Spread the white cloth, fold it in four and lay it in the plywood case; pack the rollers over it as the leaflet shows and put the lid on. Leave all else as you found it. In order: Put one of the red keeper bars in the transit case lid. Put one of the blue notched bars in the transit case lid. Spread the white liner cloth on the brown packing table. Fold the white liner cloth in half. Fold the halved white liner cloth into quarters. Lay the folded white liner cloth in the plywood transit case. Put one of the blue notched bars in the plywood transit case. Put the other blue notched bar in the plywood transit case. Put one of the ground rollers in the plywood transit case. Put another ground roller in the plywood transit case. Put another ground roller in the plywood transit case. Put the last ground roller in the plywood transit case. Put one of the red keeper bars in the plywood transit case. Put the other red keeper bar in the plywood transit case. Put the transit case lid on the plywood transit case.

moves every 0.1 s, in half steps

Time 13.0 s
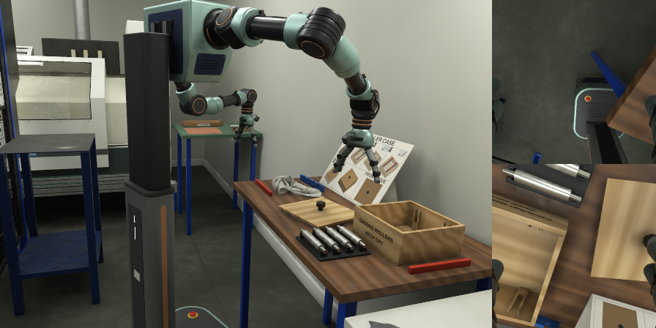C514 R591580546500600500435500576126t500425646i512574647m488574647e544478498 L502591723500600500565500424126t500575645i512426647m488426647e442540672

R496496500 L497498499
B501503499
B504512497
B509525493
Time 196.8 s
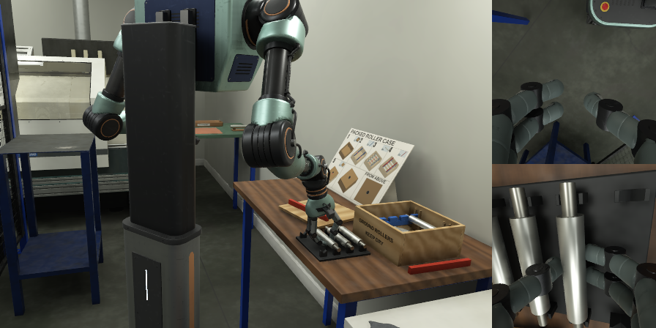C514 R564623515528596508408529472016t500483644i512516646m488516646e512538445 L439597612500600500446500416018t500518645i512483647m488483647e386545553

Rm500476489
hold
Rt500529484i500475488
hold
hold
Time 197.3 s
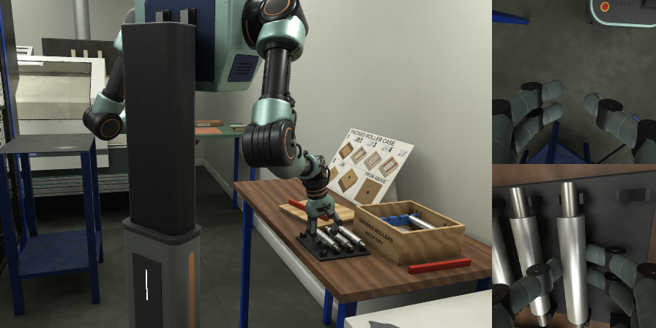C514 R564623515528596508408529472015t500484644i512516646m488516646e512538445 L439597612500600500446500416018t500518645i512483647m488483647e386545553

R499466498500502500500
R502438499503508501500
R511434502507528508500
R520444501512550515500
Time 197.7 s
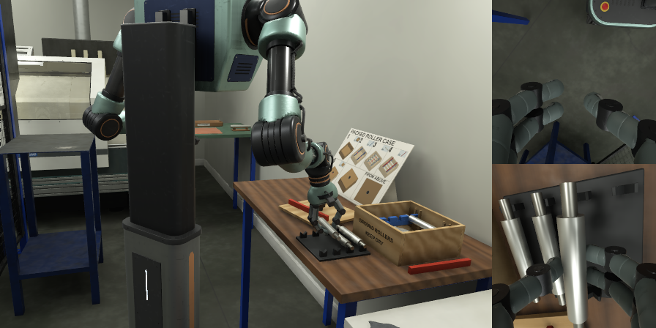C514 R565612515525596508405526486015t500484644i512516646m488516646e517536441 L439597612500600500446500416018t500518645i512483647m488483647e386545553

R529452504515562516500
R536460504514564514500
R536464504512564515500
R533464503512564515500
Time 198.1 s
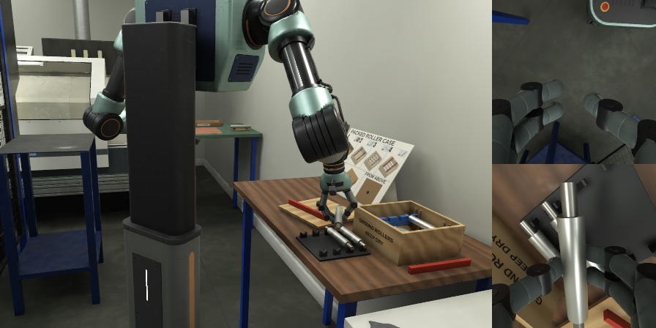C514 R573604516518598507407515534015t500484644i512516646m488516646e537531437 L439597612500600500446500416018t500518645i512483647m488483647e386545553

R531464503509564514500
R531468503509564514500
R534470504507566514500
R536472504506566515500
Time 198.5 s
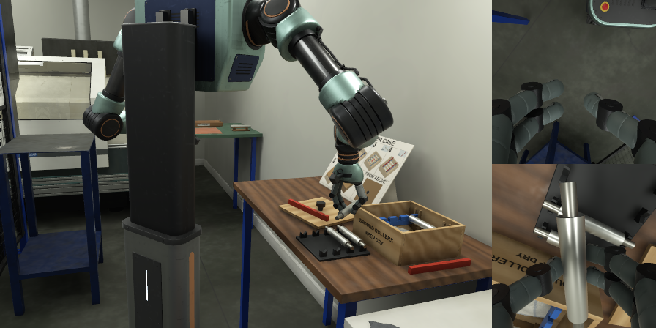C514 R579598516511599506432503573015t500484644i512516646m488516646e556522437 L439597612500600500446500416018t500518645i512483647m488483647e386545553

R536476504504564516500
R536480504502566516500
R536484504500566517500
R534486504499564515500
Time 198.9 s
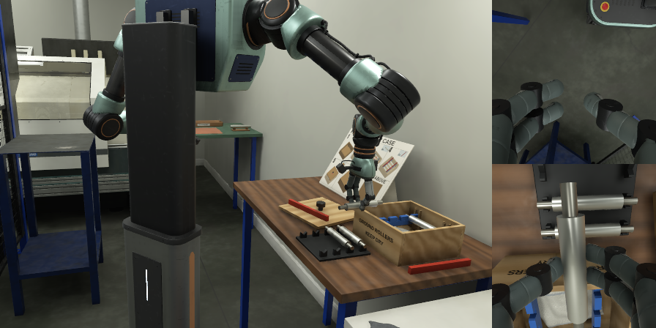C514 R586595517502600504468497595015t500484644i512516646m488516646e569514441 L439597612500600500446500416018t500518645i512483647m488483647e386545553

R534490504496564517500
R534494504494562517500
R536498504491562516500
R536500504489562517500
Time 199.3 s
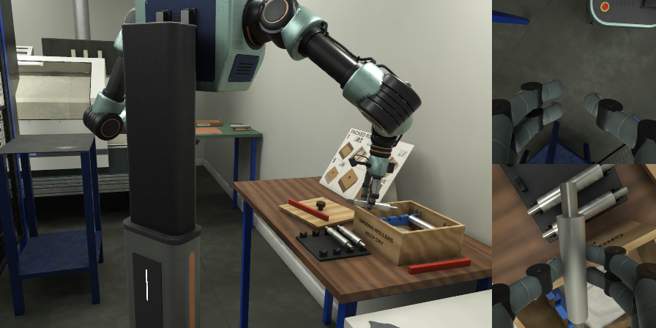C514 R595595518489599500521502598015t500484644i512516646m488516646e572516446 L439597612500600500446500416018t500518645i512483647m488483647e386545553

R534502504487562518500
R534502504485562516500
R534504504482562515500
R534506504482560515500
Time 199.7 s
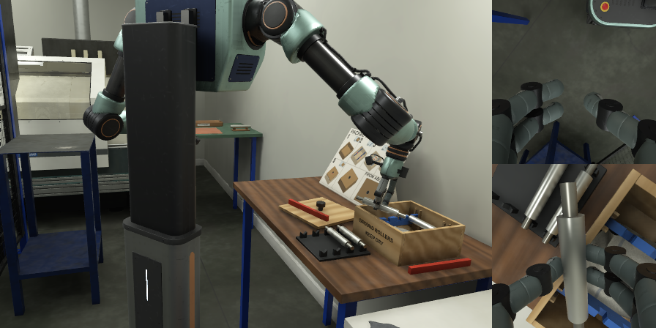C514 R602596519475597497560517578015t500484644i512516646m488516646e572523455 L439597612500600500446500416018t500518645i512483647m488483647e386545553

R534508504480560514500
R536508504476560515500
R536508504474560516500
R531508503475554514500
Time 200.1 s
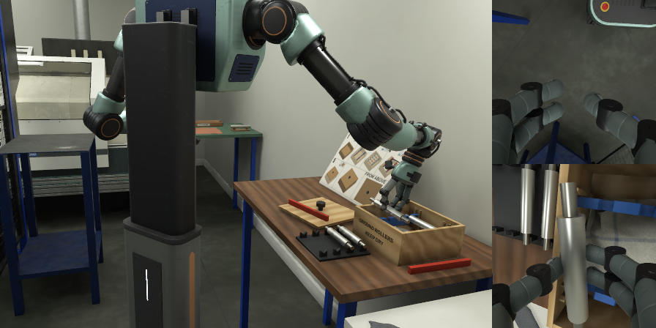C514 R610599520462592495584537540015t500484644i512516646m488516646e574529469 L439597612500600500446500416018t500518645i512483647m488483647e386545553

R518504502483534506500
hold
Rt500528485i500474488m500475488
hold
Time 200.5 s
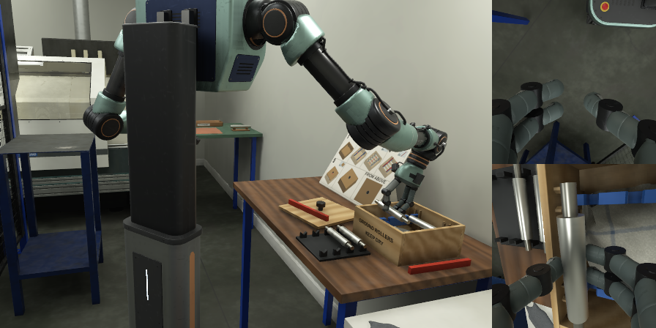C514 R612600520459591494586541530015t500484644i512516646m488516646e575530474 L439597612500600500446500416018t500518645i512483647m488483647e385545553

hold
R498496501500500500500
R498508501503502501500
R499528498505502502500
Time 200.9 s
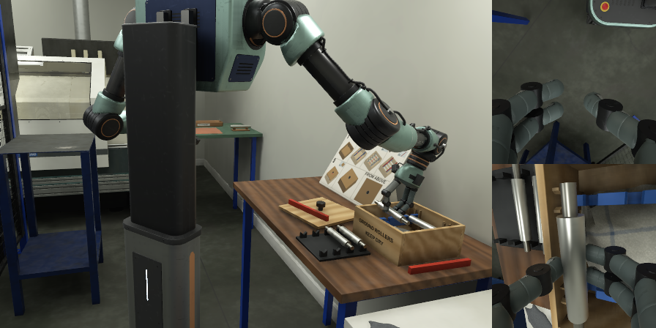C514 R612601520459591495586541530015t500484644i512516646m488516646e575530475 L439597612500600500446500416018t500518645i512483647m488483647e386545553

R499542496508504504500
R497542499508504504500
R497534499
R499522496
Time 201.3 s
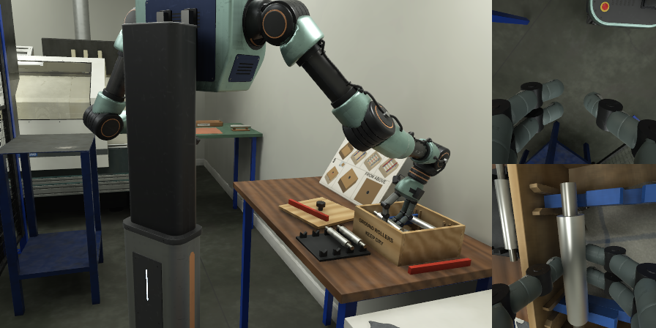C514 R612610520457590500586541530015t500484644i512516646m488516646e574532478 L439597612500600500446500416018t500518645i512483647m488483647e385545553

R499514496497500497500
R499514496490500495500
R497514499490500495500
R499516498495500498500
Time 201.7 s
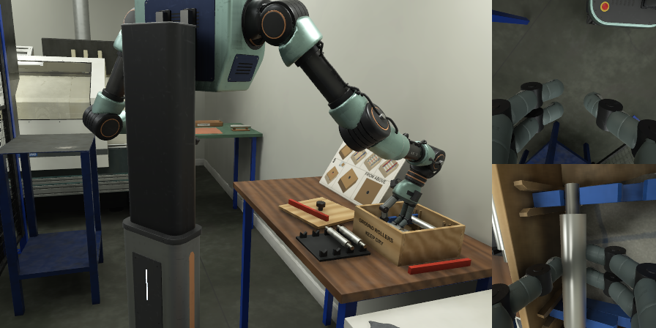C514 R612613520459591494587541527015t500483644i512516647m488515645e573533482 L439597612500600500446500416018t500518645i512483647m488483647e385545553

R499514498i500473486m500477490
hold
Ri500475487m500479491
hold
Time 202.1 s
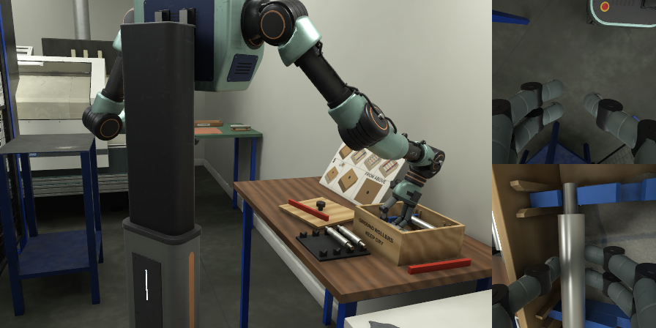C514 R612613520459591494587541527015t500483644i512515646m488514644e573533483 L439597612500600500446500416018t500518645i512483647m488483647e386545553

hold
R496506501
R496504506504502500500
R496508508511502502500
R496514506517500504500
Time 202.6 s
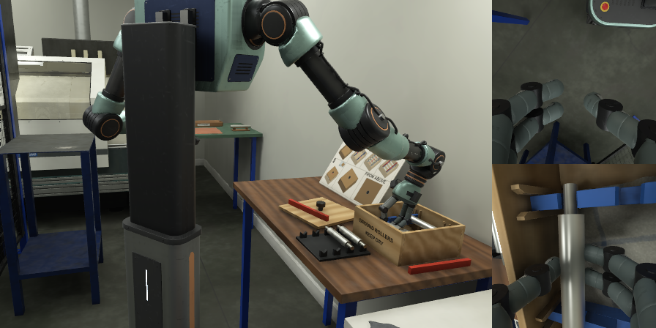C514 R612614521458591497587541527014t500482644i512514646m488513644e573533482 L439597612500600500446500416018t500518645i512483647m488483647e386545553

R497518503517500504500
R499520503514500503500t500530484m500482492
R499518503510500503500t500531483i500477489m500484493
Rt500519489i500484493m500489495
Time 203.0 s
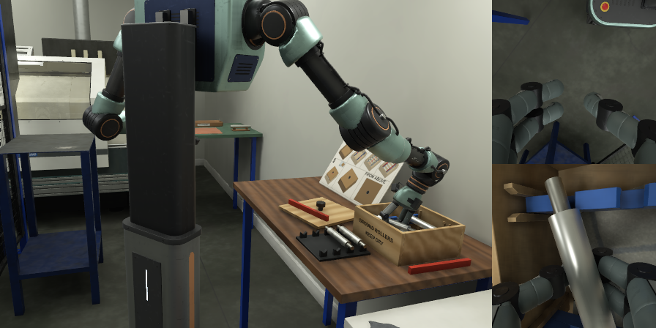C514 R612617521456590505586541531000t500499638i512502640m488503640e573533483 L439597612500600500446500416018t500518645i512483647m488483647e386545553

R497498499t500515492m500488495
R495494498i500487494
R495494498t500511494i500489495m500490496
Rt500504497i500496498m500496498
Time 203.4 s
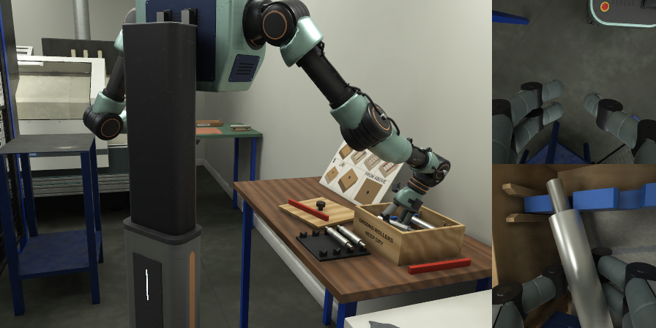C514 R612617521456590505586541531000t500499639i512503642m488503642e573533483 L439597612500600500446500416018t500518645i512483647m488483647e385545553

Rt500499499i500500499m500501499
Rt500498499i500502499m500502499
Rt500498499i500502499m500503500
Rt500487503i500513502m500513503
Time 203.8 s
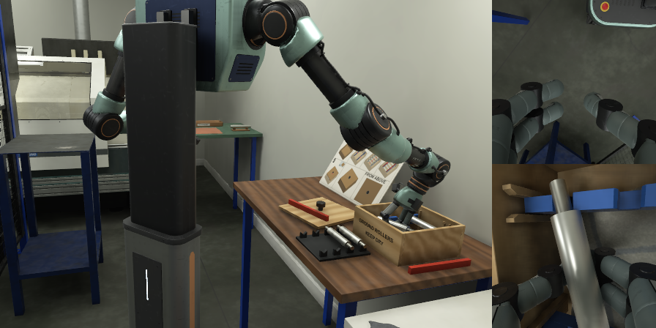C514 R612617521456589505586541531000t500497639i512506642m488505641e573533483 L439597612500600500446500416018t500518645i512483647m488483647e385545553

Rt500483506i500518504m500515505
Rt500484505i500517504m500514504
Rt500490503i500509502m500509502
Rt500494502i500503501m500505501
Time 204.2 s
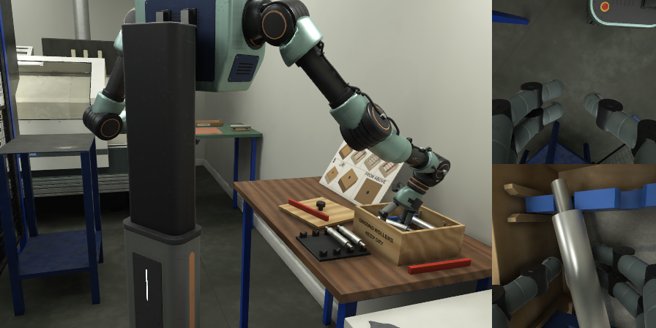C514 R612617521456590505586540531026t500479644i512523646m488520646e573533482 L439597612500600500446500416018t500518645i512483647m488483647e385545553

Rm500503501
Rt500498501
hold
R500498500t500499500m500501500
hold
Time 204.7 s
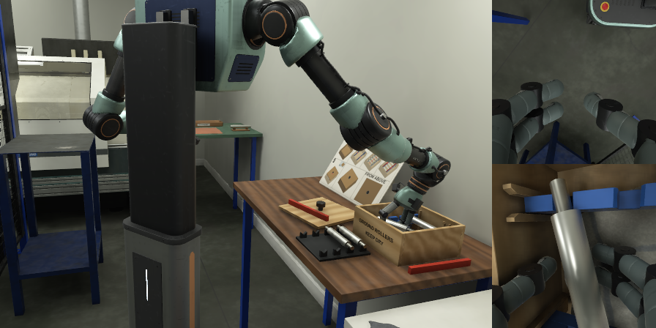C514 R612617521456590505586541531031t500475646i512524646m488523646e574533483 L439597612500600500446500416018t500518645i512483647m488483647e386545553

R503496501
R503496501
R503496501
R502496499
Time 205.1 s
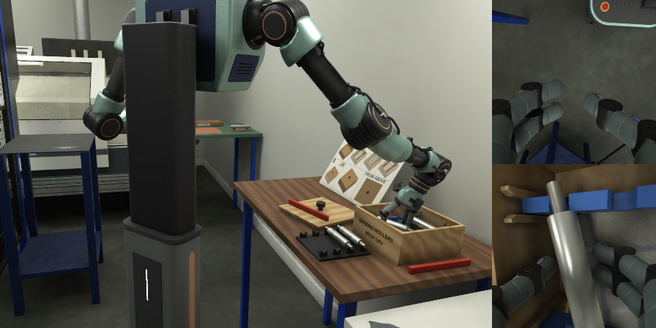C514 R613617522456590506586541531032t500475646i512524646m488524646e574532484 L439597612500600500446500416018t500518645i512483647m488483647e386545553

hold
R499496498
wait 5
R497498497
hold
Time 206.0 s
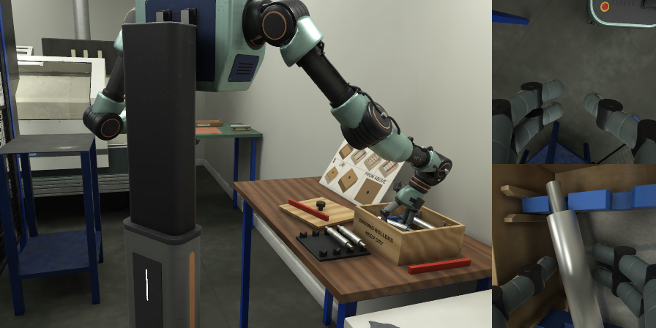C514 R613616522456590505586541531032t500475646i512524646m488524646e574532484 L439597612500600500446500416018t500518645i512483647m488483647e386545553

hold
hold
R503490501496490495500
R507484502493480492500
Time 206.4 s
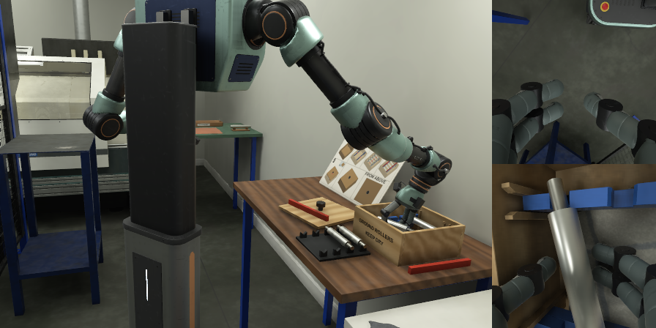C514 R613616521457590503586540533032t500475646i512524646m488524646e574532484 L439597612500600500446500416018t500518645i512483647m488483647e386545553

R507482502492474490500
R506482500489474489500
R506480500489474489500
R507482502492478490500
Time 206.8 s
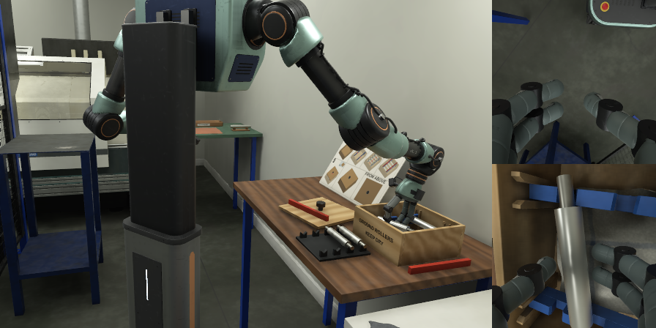C514 R615612521464593490581536546032t500475646i512524646m488524646e573533485 L439597612500600500446500416018t500518645i512483647m488483647e386545553

R503488501495486493500
hold
hold
Rt500504500i500496500m500496500
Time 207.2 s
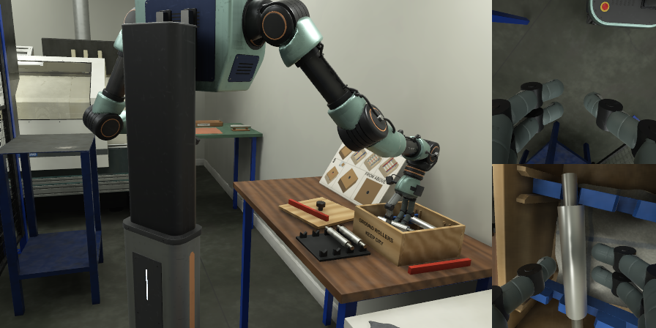C514 R616611522468594486579535550032t500475646i512524646m488524646e573534485 L439597612500600500446500416018t500518645i512483647m488483647e386545553

R499498498t500505500i500495500m500495500
Rt500505500
Rt500505500i500495500m500495500
Rt500505500i500495500m500495500
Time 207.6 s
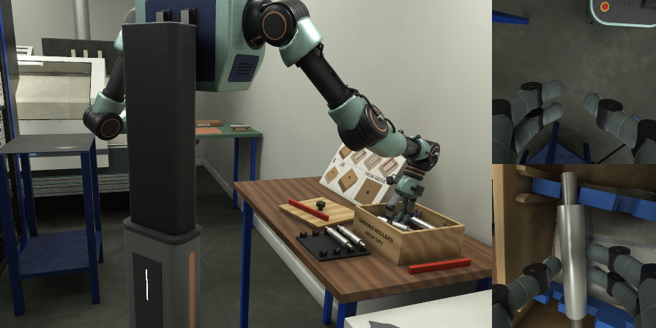C514 R616611522468594486579535550021t500480646i512519646m488519646e573534486 L439597612500600500446500416018t500518645i512483647m488483647e385545553

Rt500501500i500495500m500495500
Rt500506498i500496499m500496499
Rt500519492i500487495m500487495
Rt500530484i500479490m500479490
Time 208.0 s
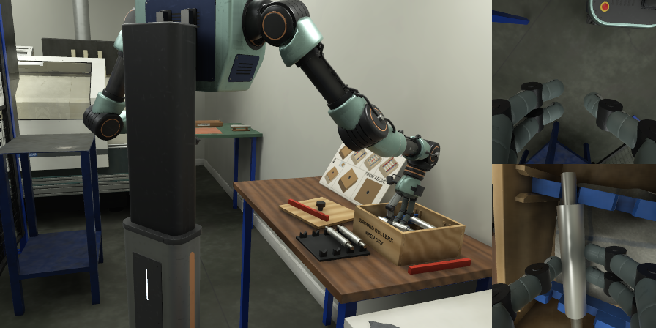C514 R616611522468594486579535550018t500482646i512517647m488517647e573534486 L439597612500600500446500416018t500518645i512483647m488483647e385545553

Rt500532481i500476488m500475488
Rt500532482i500475488m500474488
hold
Rt500531483
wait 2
R497490499
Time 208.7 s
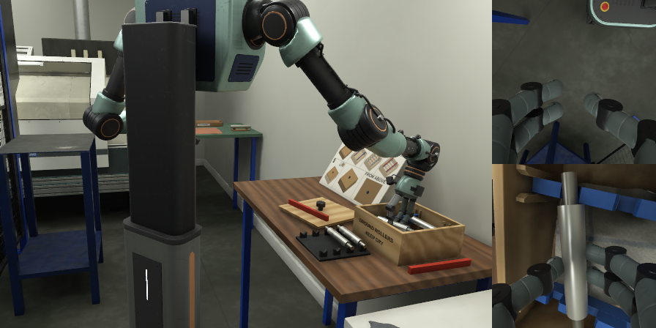C514 R616611522468594486579535550015t500484645i512516646m488516646e573534486 L439597612500600500446500416018t500518645i512483647m488483647e386545553

R497482499
R495480498501508504500
R490482495505516507500
R487486494507522508500
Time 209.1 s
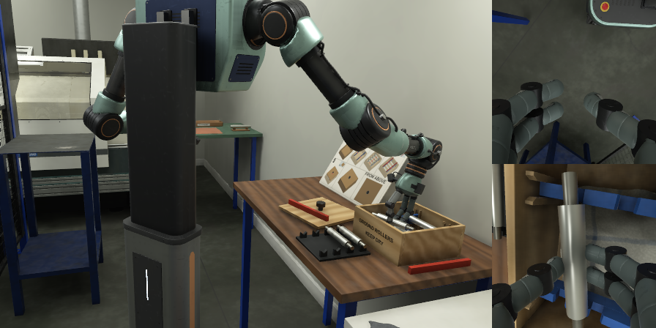C514 R616609521466593488580536547015t500484645i512516646m488516646e573533483 L439597612500600500446500416018t500518645i512483647m488483647e385545553

R486488492508526510500
R485492493509526512500
R486494492506526511500
R490496495505516507500
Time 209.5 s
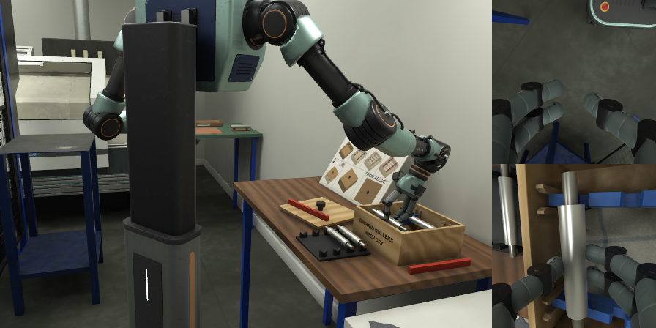C514 R612608520457590501586540533015t500484645i512516646m488516646e574531477 L439597612500600500446500416018t500518645i512483647m488483647e385545553

hold
hold
hold
hold
R497504499
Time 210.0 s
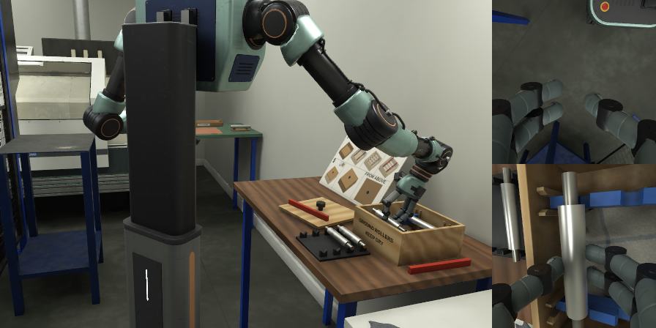C514 R612608520456590503586541531015t500484645i512516646m488516646e574531476 L439597612500600500446500416018t500518645i512483647m488483647e386545553

R497512499499500498500
R497512497
R499508496497502497500
R499508498492502496500
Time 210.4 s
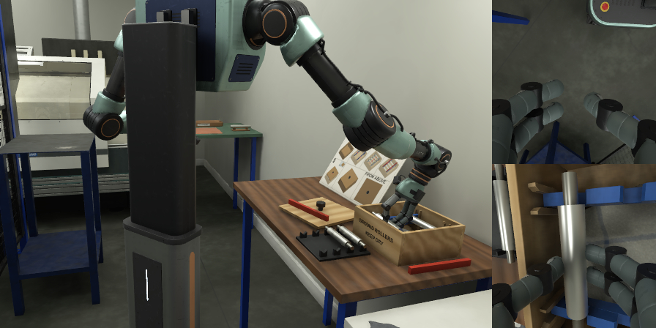C514 R612610520457590503586541531015t500484645i512516646m488516646e574532478 L439597612500600500446500416018t500518645i512483647m488483647e386545553

R498510501488500496500
R496510501
R496510501
hold
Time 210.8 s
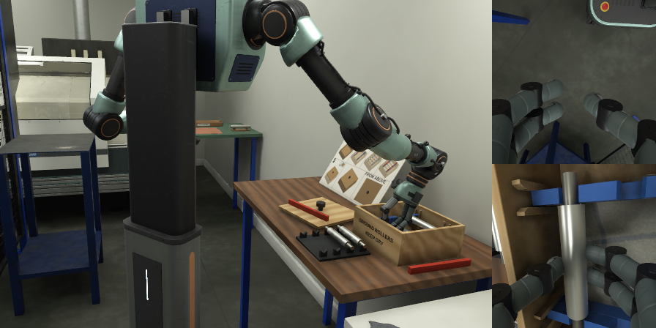C514 R612613520458591497587541528015t500484645i512516646m488516646e573533481 L439597612500600500446500416018t500518645i512483647m488483647e386545553

R497498499
hold
Rt500530484i500474488m500473487
R497498499t500523489i500480491m500479491
Rt500508497i500493498m500493498
